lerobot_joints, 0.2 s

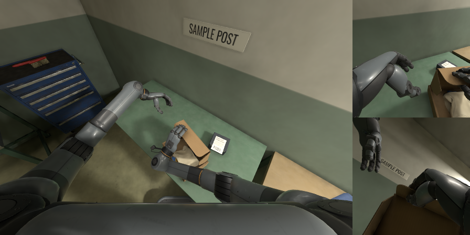R joints 22 -1 -71 47 -83 -114 121, 490 -29 268, 78 -59 -19, 12 -15 98, 3, tips 17 37 123, 24 56 125, 6 56 124, -13 56 121. L joints 36 33 -29 82 83 -63 -8, 614 65 304, -30 -44 -85, -74 67 -9, 59, tips 17 -9 123, 27 -85 125, 6 -84 124, -16 -85 121. Torso joints 888. Base. Head 0 52. Camera 125 0 835, 62 0 -79, 0 -100 0
{"right_j1.pos": 21.5, "right_j2.pos": -1.0, "right_j3.pos": -71.2, "right_j4.pos": 47.3, "right_j5.pos": -82.9, "right_j6.pos": -113.6, "right_j7.pos": 120.5, "right_grip.pos": 3, "right_thumb_x.pos": 16.7, "right_thumb_y.pos": 36.7, "right_thumb_z.pos": 123.2, "right_index_x.pos": 24.2, "right_index_y.pos": 55.6, "right_index_z.pos": 125.3, "right_middle_x.pos": 5.6, "right_middle_y.pos": 56.1, "right_middle_z.pos": 124.4, "right_ring_x.pos": -13.4, "right_ring_y.pos": 55.9, "right_ring_z.pos": 121.3, "left_j1.pos": 36.3, "left_j2.pos": 32.6, "left_j3.pos": -28.9, "left_j4.pos": 82.4, "left_j5.pos": 83.1, "left_j6.pos": -63.3, "left_j7.pos": -8.1, "left_grip.pos": 62, "left_thumb_x.pos": 17.1, "left_thumb_y.pos": -8.7, "left_thumb_z.pos": 123.3, "left_index_x.pos": 27.0, "left_index_y.pos": -84.8, "left_index_z.pos": 124.8, "left_middle_x.pos": 5.6, "left_middle_y.pos": -84.5, "left_middle_z.pos": 124.2, "left_ring_x.pos": -16.0, "left_ring_y.pos": -84.7, "left_ring_z.pos": 120.5, "t1.pos": 887.7, "forward.pos": 0.0, "left.pos": 0.0, "turn_left.pos": 0.0, "pan.pos": 0.0, "tilt.pos": 52.1}

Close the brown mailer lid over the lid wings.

{"right_j1.pos": 21.0, "right_j2.pos": -0.2, "right_j3.pos": -70.7, "right_j4.pos": 50.0, "right_j5.pos": -82.5, "right_j6.pos": -112.9, "right_j7.pos": 119.8, "right_grip.pos": 14, "right_thumb_x.pos": 16.7, "right_thumb_y.pos": 28.7, "right_thumb_z.pos": 123.2, "right_index_x.pos": 25.2, "right_index_y.pos": 65.6, "right_index_z.pos": 124.3, "right_middle_x.pos": 5.6, "right_middle_y.pos": 64.1, "right_middle_z.pos": 124.4, "right_ring_x.pos": -13.4, "right_ring_y.pos": 60.9, "right_ring_z.pos": 121.3, "left_j1.pos": 36.4, "left_j2.pos": 32.6, "left_j3.pos": -29.0, "left_j4.pos": 82.3, "left_j5.pos": 83.1, "left_j6.pos": -63.3, "left_j7.pos": -8.1, "left_grip.pos": 62, "left_thumb_x.pos": 17.0, "left_thumb_y.pos": -8.7, "left_thumb_z.pos": 123.3, "left_index_x.pos": 27.4, "left_index_y.pos": -84.3, "left_index_z.pos": 124.8, "left_middle_x.pos": 5.6, "left_middle_y.pos": -83.8, "left_middle_z.pos": 124.2, "left_ring_x.pos": -15.7, "left_ring_y.pos": -84.9, "left_ring_z.pos": 120.5, "t1.pos": 888.1, "forward.pos": 0.1, "left.pos": 0.0, "turn_left.pos": 0.0, "pan.pos": 0.1, "tilt.pos": 52.1}
